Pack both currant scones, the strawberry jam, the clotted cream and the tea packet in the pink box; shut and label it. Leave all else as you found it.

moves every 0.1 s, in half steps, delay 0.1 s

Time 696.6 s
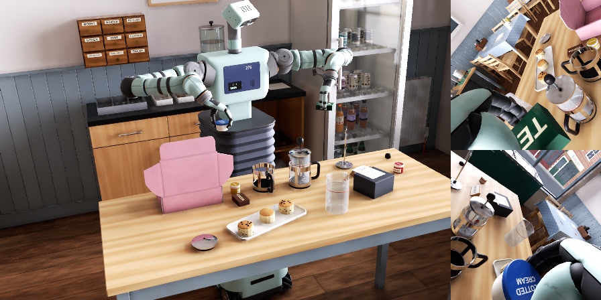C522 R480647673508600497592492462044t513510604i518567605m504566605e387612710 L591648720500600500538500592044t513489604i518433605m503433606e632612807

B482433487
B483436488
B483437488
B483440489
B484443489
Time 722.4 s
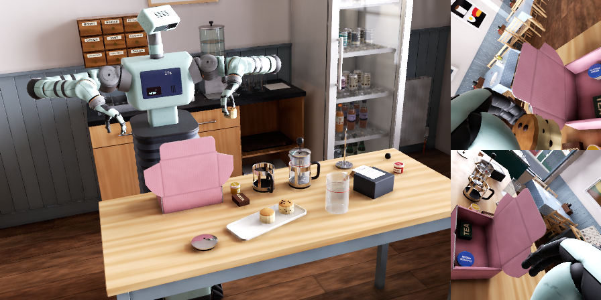C522 R384647672508600495587491452063t513501605i518577605m504577605e295611719 L494646698510598484553509585045t513489604i517432605m504431605e548617780

L452574450500510500500
L452574452498510500500
L452574452498510500500
L452574452498510500500
L452576450498510500500
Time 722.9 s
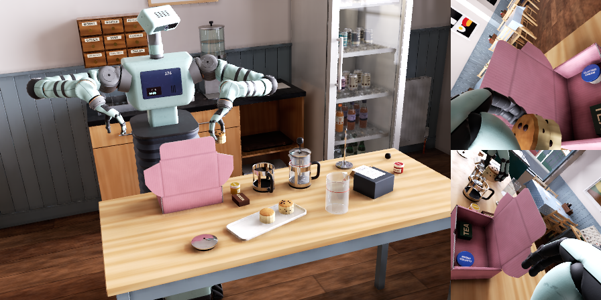C522 R383647672508600495587491452063t513501605i518577605m504577605e295610719 L481667683508598483561509579045t513489604i517432605m504431605e540636763

L452576448500510500500
L452576448500510500500
L454574450498510500500
L458570456498508500500
L464560462498508500500
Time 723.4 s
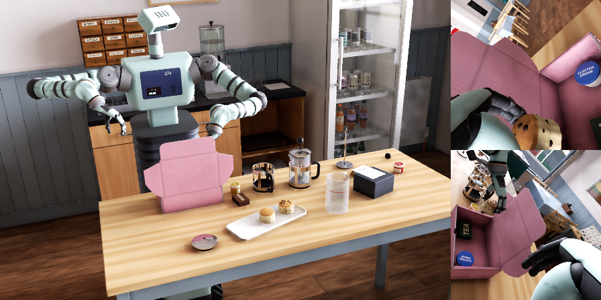C522 R383647672508600496587491452063t513501605i518577605m504577605e295610719 L469688668507598482568508573045t513489604i517432605m504431605e526650751

L479532479
L492508496
L500498502
hold
hold
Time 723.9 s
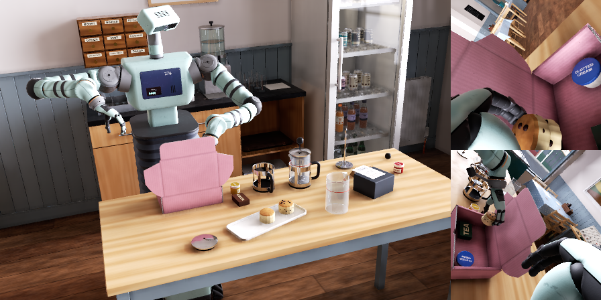C522 R383647672508600496587491452063t513501605i518577605m504577605e295610719 L466693666507598482569509571045t513489604i517432605m504431605e522652749

hold
hold
L502496502
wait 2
L504526498t499493500i501504500m499502500
L506556494
L504570492
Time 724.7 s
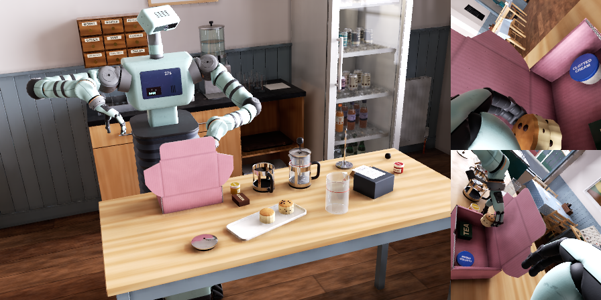C522 R383647672508600496587491452063t513501605i518577605m504577605e295610719 L467699665506598482569509572045t513489605i517432605m504431606e521654749

L504570490
L502560494
L502548498500500498500
L502538500
L502530502t501495500i500503500
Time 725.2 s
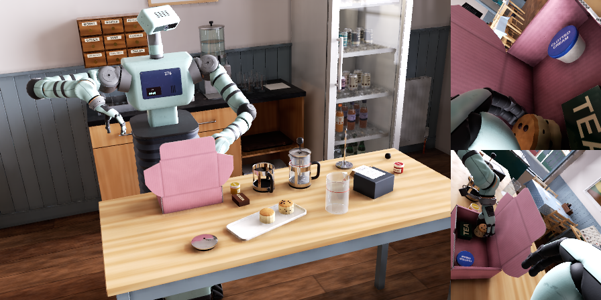C522 R383647672508600496587491452063t513501605i518577605m504577605e295610719 L467716662507598482570508571045t512489605i518432605m503431606e515660749

L502516502t500498500i500501500m500501500
Lt500501500i500499500m500499500
Lt500501500m500498500
Lt500502500i500498500m500497500
Lt500502500i500497500m500497500
Lt500506500i500494500m500495500
Lt500507500i500494500m500494500
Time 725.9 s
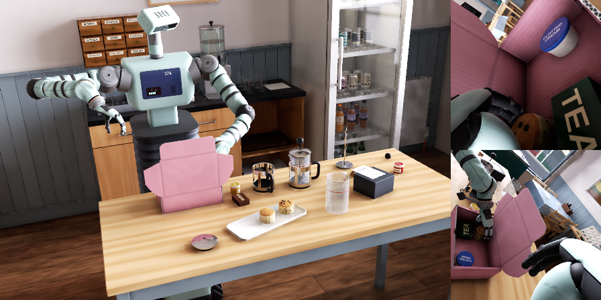C522 R383647672508600496587491452063t513501605i518577605m504577605e295610719 L467718662507598482569508572054t513493605i518427605m503427606e514661749

Lm500496500
Li500498500
hold
hold
R500484502t500496500i499505500m500505500 L500462504500500502500
R500472504 L498426504
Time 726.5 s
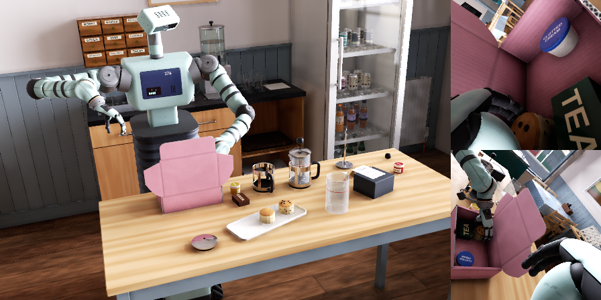C522 R383646672508600496587491452065t513500605i518578605m504578605e295610719 L467715662507598482569509572063t513499605i518423605m503423606e515660749

R502466504 L500410510
R502466504i500501500 L501402518t500499500i500502500m500502500
R500468504 L513402531502496502500m500501499e537468512
R500470504500502500500 L524406541504494504500t500494500i500504500m500502499
R500480504 L536410550504492506500t500501500i500499500m500500499
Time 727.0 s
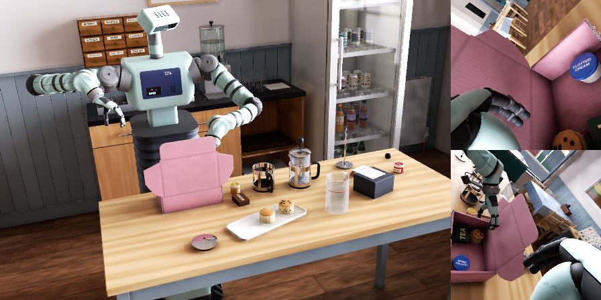C522 R383637672508600496587491452072t513497605i518582605m504582605e295606719 L469690669506598483567509573059t513497605i518425605m503424605e526651752

L543416554504490506500t500497500i500503500m500502500
R502496502 L547418556506490506500t500501500i500499500m500500501
L547418556506490506500
L545418556506492506500
L545418558506492506500
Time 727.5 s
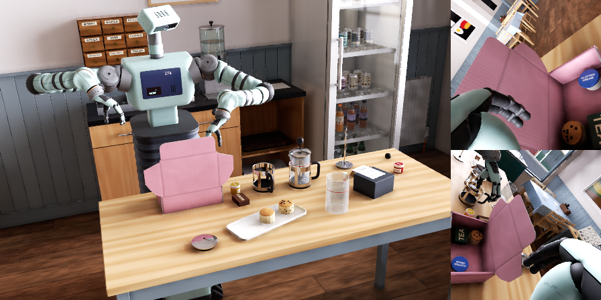C522 R383637672508600496587491451072t513497605i518582605m504582605e296605719 L481667684502599487560510579059t513496605i518425605m503425606e540636764

L545418558506490506500
L545418556506490506500
L547416556506490506500
L545418554504490506500
L542424550504492506500
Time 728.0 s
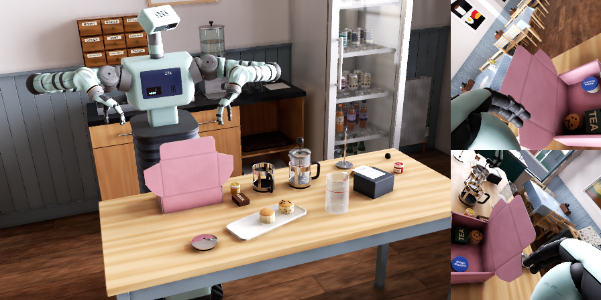C522 R383637672508600496587491451072t513497605i518582605m504582605e296606719 L494645699497599490551510585059t513496605i518425605m503425606e549615782

L536436544504492504500
L521460527
hold
hold
L500498500
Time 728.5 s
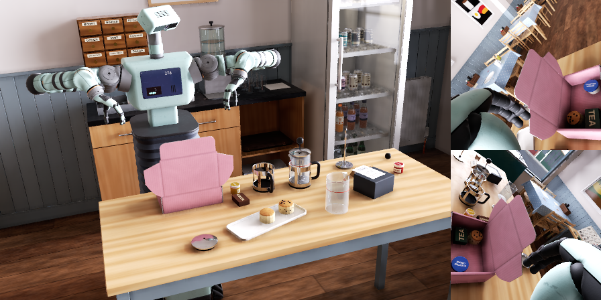C522 R383637672508600496587491451072t513497605i518582605m504582605e296606719 L499637705496600492548509587059t513496605i518425605m503425606e549607790

hold
hold
L500496506
hold
hold
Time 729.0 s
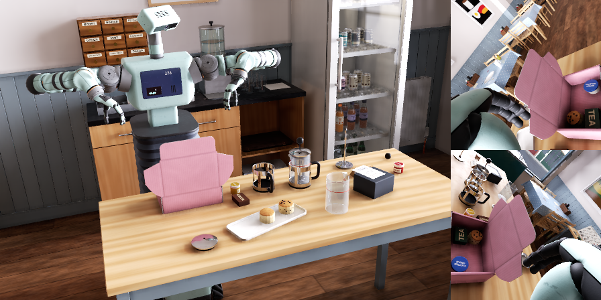C522 R383637672508600496587491451072t513497605i518582605m504582605e296606719 L499636705496600492548509587059t513496605i518425605m503425606e549606791

L498498502
hold
hold
B501502500
B503508500
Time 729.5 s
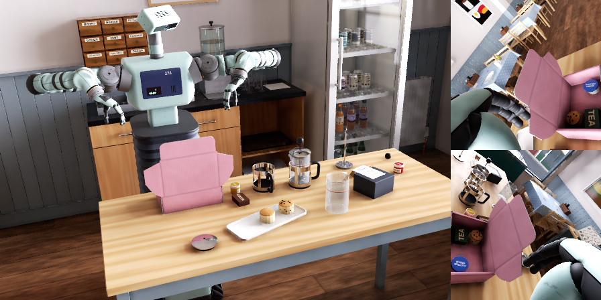C522 R383637672508600496587491451072t513497605i518582605m504582605e296606719 L498636705496600492548509587059t513496605i518425605m503425606e549606791

B506517500
B509526500
B512534501
L514502503502500502500 B515541501
B517548500
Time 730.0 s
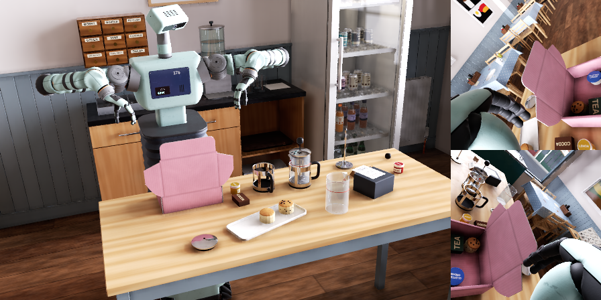C522 R403637671508600495587491452072t513497605i518582605m504582605e313606717 L518637704496600493548509587059t513496605i518425605m503425606e566606790

B519554500
B521558501
B522560501
B523562501
B523564500
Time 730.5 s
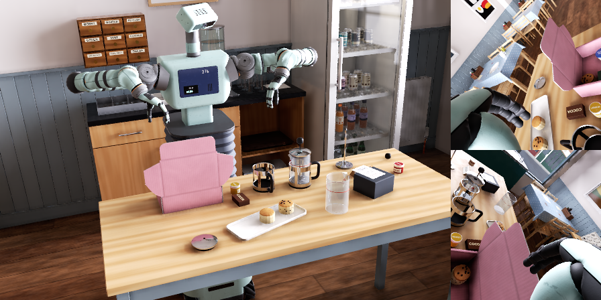C522 R435637669508600496587491452072t513497605i518582605m504582605e347606715 L550637702496600493548508587059t513496605i518425605m503425606e600606788

B523563500
B522561501
B521558501
B519554501
L494496502 B517548500
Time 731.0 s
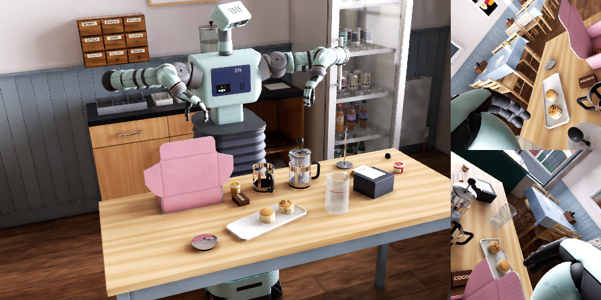C522 R471637666507600496587491452072t513497605i518582605m504582605e382605713 L586637700495600493548509587059t513496605i518425605m503425606e635606786

B515542500
B512534500
B509526501
B507518501
B504509500
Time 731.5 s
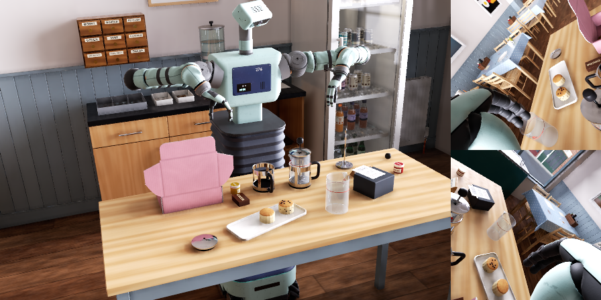C522 R490637665507600496587492452072t513497605i518582605m504582605e400605712 L605637700495600493547509588059t513496605i518425605m503425606e654606785

hold
hold
hold
hold
hold
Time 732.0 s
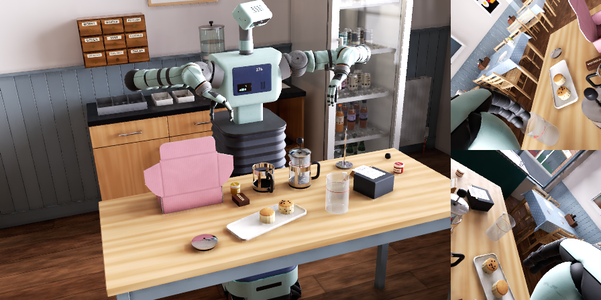C522 R489637665508600496587491452072t513497605i518582605m504582605e401606711 L604636699496600493548508588059t513496605i518425605m503425606e654606785

R508502500 L510504502
R527526489498508502500 L534524506500492500500
R547554476496518504500 L558548511500486500500
R560566469496522504500 L571560513500482500500
R566570467496522504500 L577564514500482498500
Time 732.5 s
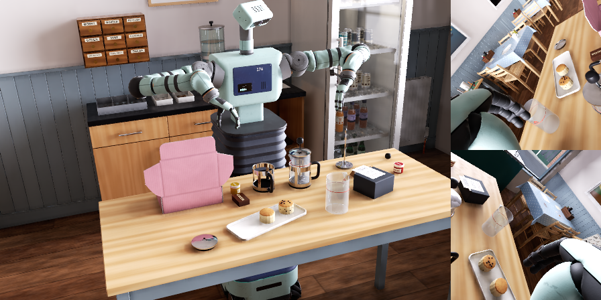C522 R498647660505600494582492443072t513497605i518582605m504582605e408615701 L615646701496600492539509592059t513496605i518425605m503425606e654605793

R568574467496522504500 L580566512500482498500
R568574467494524506500 L582566512500480500500
R566572467494524506500 L579564514500480500500
R566572467494522504500 L577564514500482498500
R566574467494522504500 L577564514498482498500
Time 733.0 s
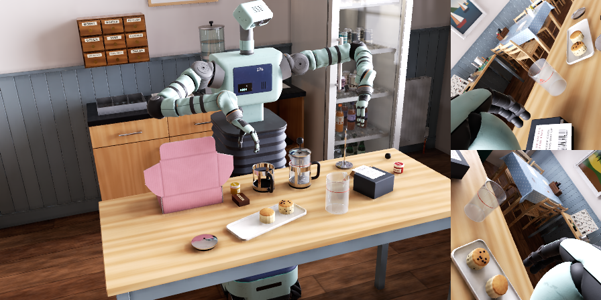C522 R517668650498599490568494427072t513497605i518582605m504582605e429633688 L638665703497600492523508597059t513496605i518425605m503425606e653605800

R566576465494524504500 L577564514498480498500
R566574465494524504500 L578564512500480498500
R564574467494522504500 L578566512500482500500
R566574467494522504500 L578566512500482500500
R564574467494524504500 L578564512500480498500
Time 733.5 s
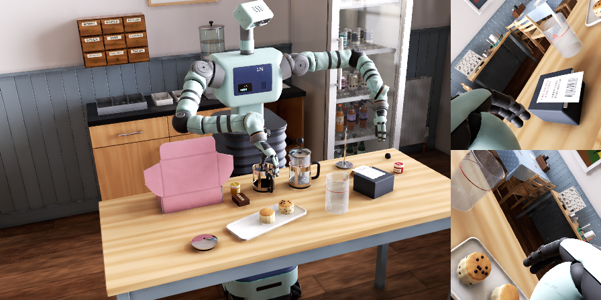C522 R535689640492599487551493414072t513497605i518582605m504582605e454647685 L660684707498600491505509599059t513496605i518425605m503425606e653617801

R560570467494522504500 L578564512500480498500
R551558472496518504500 L576562512500482498500
R529532485496510502500 L570558509500482498500
R506510496 L560550509500484498500
L532526506
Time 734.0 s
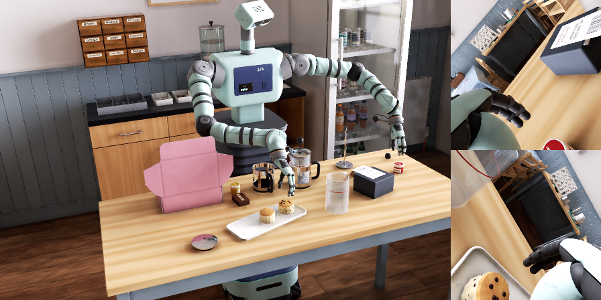C522 R546702634487598485540492409072t513497605i518582605m504582605e472652687 L681702710500600492488508599059t513496605i518425605m503425606e651632798

L506504500
L496496498500498498500
hold
hold
hold
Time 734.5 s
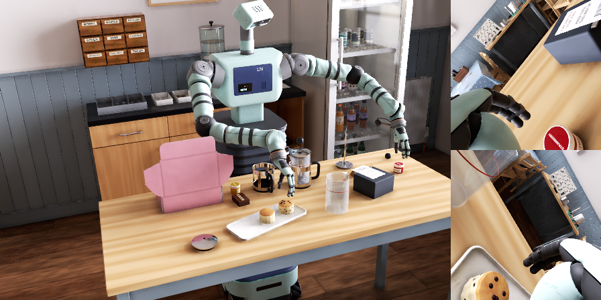C522 R546702634487598485540492409072t513497605i518582605m504582605e472652687 L682704710501600492486508599059t513496605i518425605m503425606e651634797

hold
L496494500
R496496500 L494494498
hold
hold
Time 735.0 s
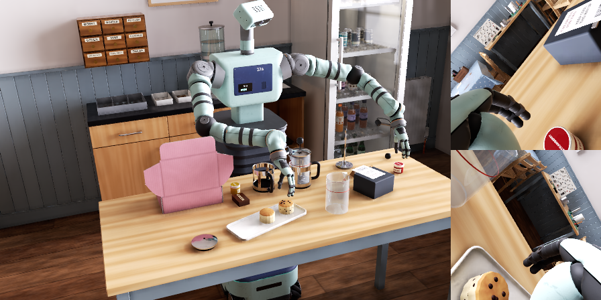C522 R546702634487598485540492409072t513497605i518582605m504582605e472652687 L682703709501600492487508599059t513496605i518425605m503425606e651633797

hold
R500520492 L492516494498500500500
R503542484 L487538487
R505546488500502498500 L490544492
R500544496 L494540498
R498542502500500500500 L496538500
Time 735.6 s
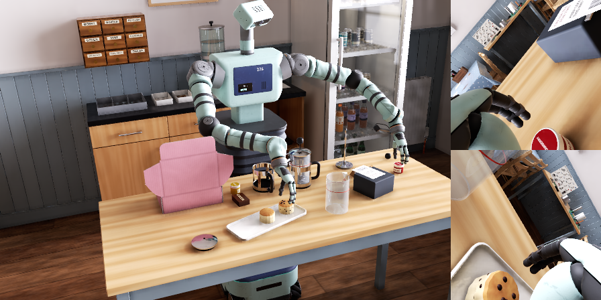C522 R547711631487598486539492408072t513497605i518582605m504582605e476654689 L681712707501600491487509599059t513496605i518425605m503425606e649641794

R498536502 L496532502500500500500
R498520502 L496516502
L498502502
hold
Rt500502500i500498500m500497500 Li500502500m500503500
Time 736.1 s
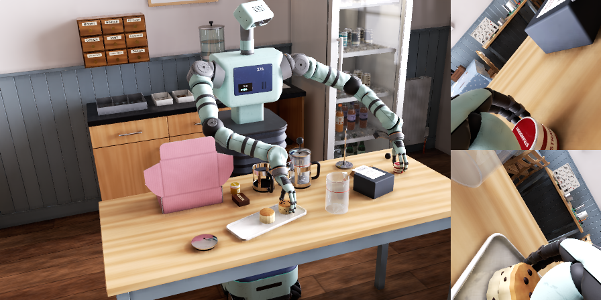C522 R547718631487598486539492408072t513497605i518582605m504582605e478656691 L680718707501600491487509599059t513496605i518425605m503425606e648645793

Rt500505500i500496500m500495500 Lt500497500i500504500m500505500
Ri500496500 Li500505500
Rt500504500i500496500m500495500 Li500505500m500505500
Rt500504500i500496500m500495500 Lt500498500i500505500m500505500
Rt500504500i500496500m500495500 Lt500497500i500505500m500506500
Rt500504500i500496500m500495500 Li500505500m500506500
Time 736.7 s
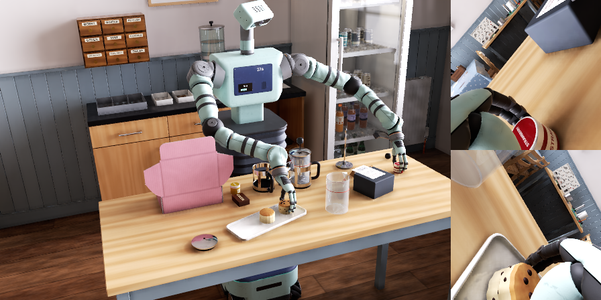C522 R547718631487598486539492408058t513504605i517575605m504574605e478656691 L680718707501600491487509599048t513493605i518432605m503432606e648645793

Rt500504500i500496500m500495500 Lt500497500i500505500m500506500
Rt500499500i500496500m499500500 Lt500497500i500505500m500506500
Ri501500500m500501500 Lt500497500i500506500m500506500
Rt500505500i500499500m500499500 Lt500496500i500505500m500506500
Rt500508500i500497500m500497500 Lt500500499i500501500m500502500
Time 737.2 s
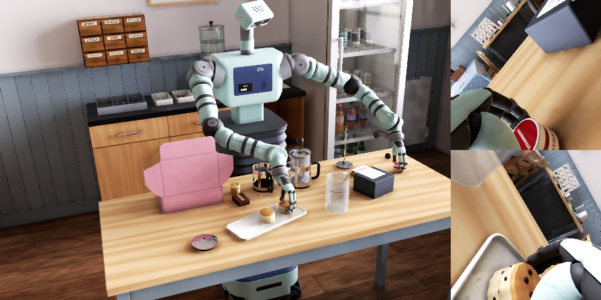C522 R547718631487598486539492408055t513504605i518572605m503572605e478656691 L680718707501600491487509599037t513490605i518440606m503441606e648645793

Lt500495499i500502499m500502499
Rt500507500i500495500m500496499 Lt500491499i500504499
hold
Ri500495500 Lt500491499i500505499m500504498
hold
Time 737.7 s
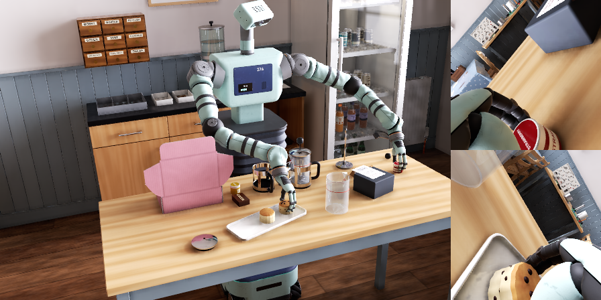C522 R547718631487598486539492408051t513507605i518570606m503570605e478656691 L680718707501600491487509599036t513489604i518441605m503442606e648645793

Lm500504499
hold
R498492502 L498492502
R496470502 L496468502
R494446502e481482485 L494440500
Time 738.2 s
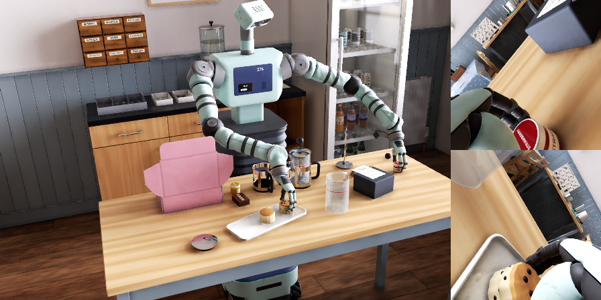C522 R547715631487598486539492408049t513508605i518569606m503569605e477655690 L680716707501600491487509599035t513489604i518441605m503442606e648643793

R488432507500498500500e469478481 L482426499500504500500
R477430515500494500500t500507499m500497500e457482484 L466424498500508500500
R459430524500486500500 L442428497500514500500
R442430533500480500500i500496499 L424430494500518500500
R436432537502478500500 L416430492500520502500
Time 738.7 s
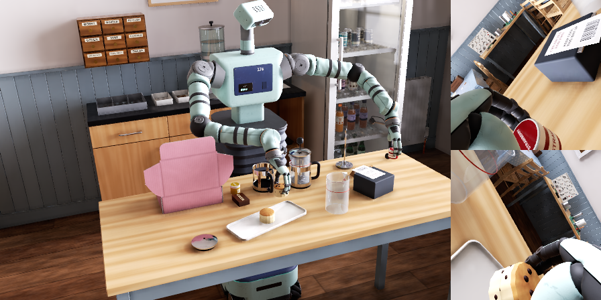C522 R539697636489598484548491413048t513509604i518569605m503569605e461650686 L669697706501600491496509600035t513489604i518441605m503442606e652627799

R434432539502478500500 L412432492500520502500
R434434539500478500500 L414434494500520500500
R434434539502478500500e414454504 L416432492500522500500
R434432539502478500500e416446508 L416432492500522502500
R434432539502478500500 L414430492500520502500
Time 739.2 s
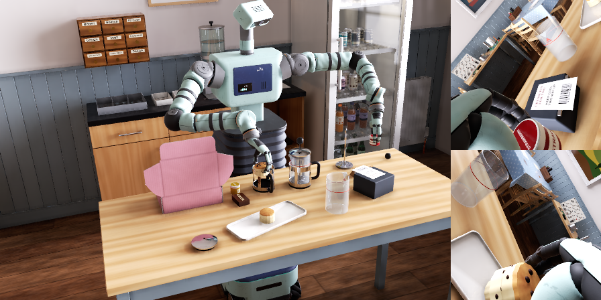C522 R521679646493598482565491425047t513509604i518569605m503568605e436640687 L646679703499600491515509598035t513489604i518441605m503442606e653614799

R432432539502480500500 L414432492500520502500
R432432539502478500500 L414432492500520502500
R434432539500478500500 L414432492500520500500
R434432539500478500500t500507500i500495500m500496500 L414432492500522500500
R434434539502478500500 L416430492500522502500
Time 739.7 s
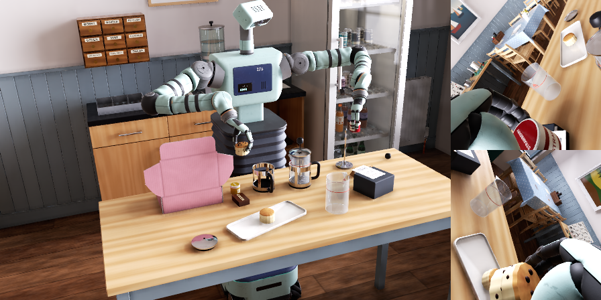C522 R504661657497598480579491440046t513509604i518568605m503568605e414623696 L623661701498600492534508594035t513489604i518441605m503442606e654609795

R436434539502478500500 L418432492500520502500
R440438535502480500500 L424438492500518502500
R449446530502482500500 L434446493500516502500
R469466519 L460468498500510500500
R490486506
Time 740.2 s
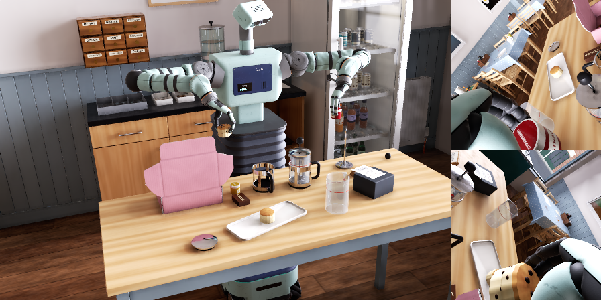C522 R490647665500598481588491454046t513509604i518567605m503567605e401604711 L605647699496600493548508588035t513489604i518441605m503442606e654610786

L500496500
hold
hold
R498496504
L498498506
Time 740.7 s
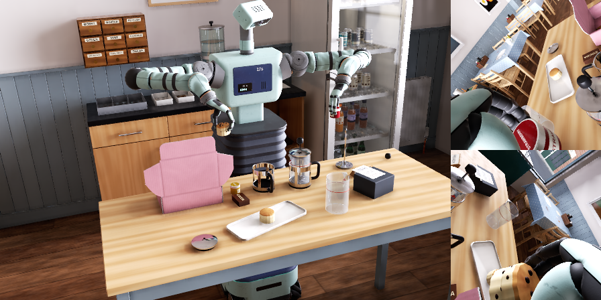C522 R490647665499598481588492453045t513509604i518567605m503567605e401604712 L605647699496600493548508587035t513489604i518441605m503442606e654610785

L500498506
hold
hold
hold
B498498500
B492492500
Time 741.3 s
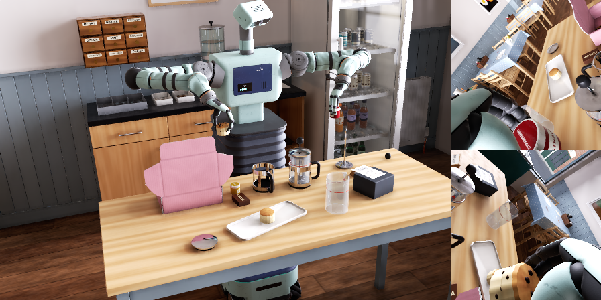C522 R490647665499598481588492453045t513509604i518567605m503567605e401604712 L605647699496600493548508587035t513489604i518441605m503442606e654610786

B483483500
Rt501508500 B475475500
B468468499
B462461499
B458457499
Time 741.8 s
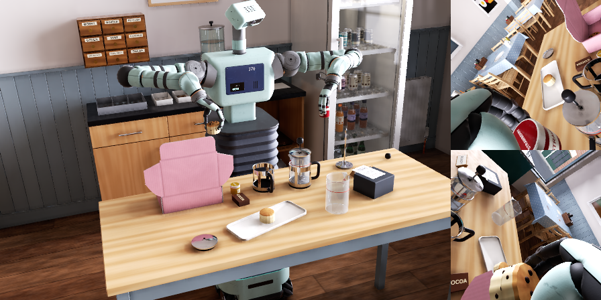C522 R471647676499598481588492453045t513510605i518567605m503567605e382603723 L586647709496600493548509587035t513489604i518441605m503442606e636610796

B456455499
B456456499
B458457499
B461460500
B466466500
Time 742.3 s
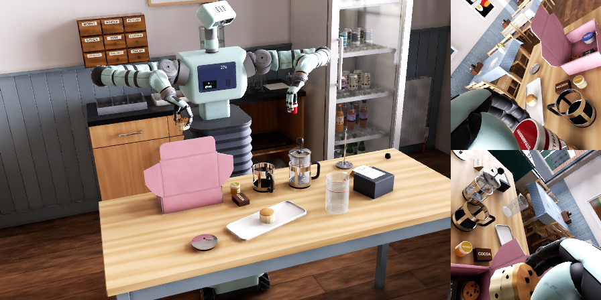C522 R443647690500598481588491453045t513510605i518567605m503567605e353604738 L558647723496600493548508587035t513489604i518441605m503442606e606610811

B472472499
B480480499
L510502496500500502500 B489488500
L510502496 B497494500
L510502494 B502489500
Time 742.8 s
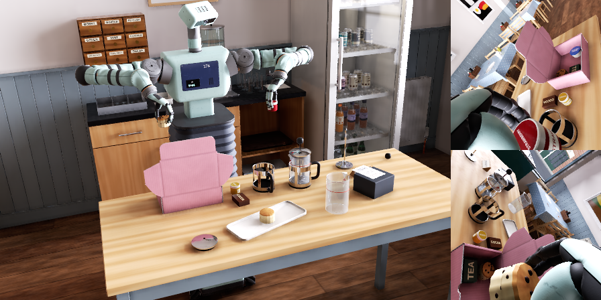C522 R427646698500598481588491453045t513510605i518567605m503567605e341604744 L543646732496600492548509587035t513489604i518441605m503442606e594610817

B506477500
B509464499
B511454499
B513446499
B514442499
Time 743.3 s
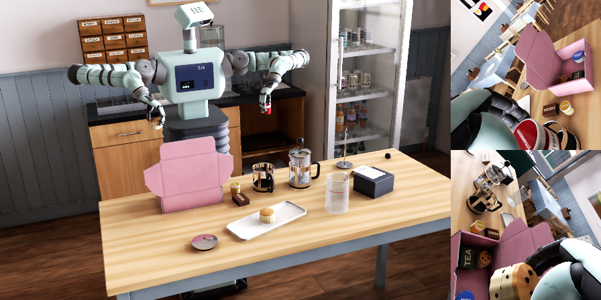C522 R413647688499598481588492453045t513510605i518567605m503567605e321603735 L529647721495600492548509587035t513489604i518441605m503442606e575611805

B513444499
L510500504 B512449499
B510458499
B508469499
B504482500
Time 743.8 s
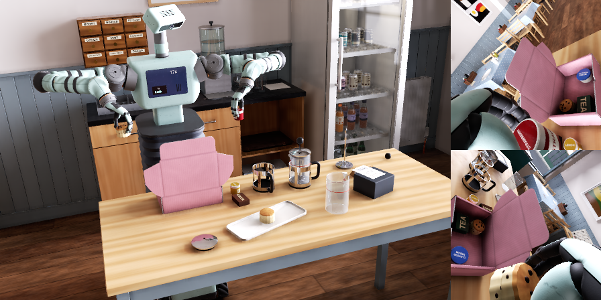C522 R386647674500598481587491452045t513510605i518567605m503567605e298604721 L502647706496600493549508587035t513489604i518441605m503442606e552610793

hold
hold
hold
hold
hold
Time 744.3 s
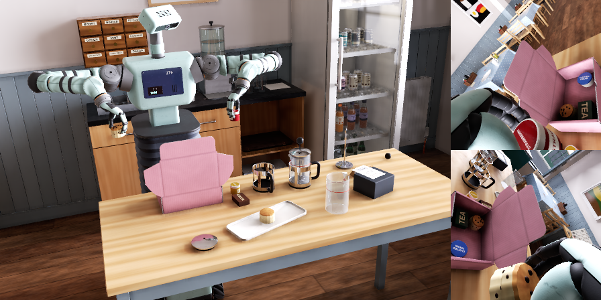C522 R386646674499598481588492452045t513510605i518567605m503567605e297604721 L502647707495600492549509587035t513489604i518441605m503442606e551610792

hold
hold
Rt499507499m500497499
hold
hold
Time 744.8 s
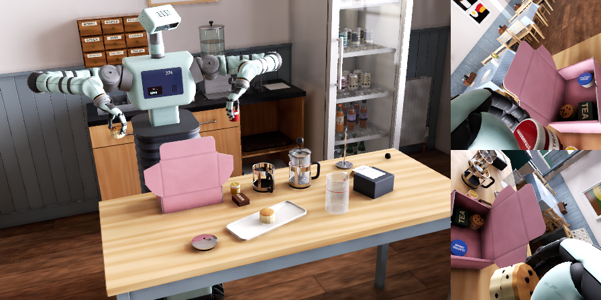C522 R384647673499598481587491452045t513510605i518567605m503567605e297604721 L500647706496600493549509587035t513489604i518441605m503442606e551610792

R526520493500496500500 L475520485500488500500
R551544482500492500500 L446544465500476500500
R563556475500490500500 L434554455500472500500
R567558475498490500500 L430558453500470500500
R569560477498490500500 L428558455498468500500
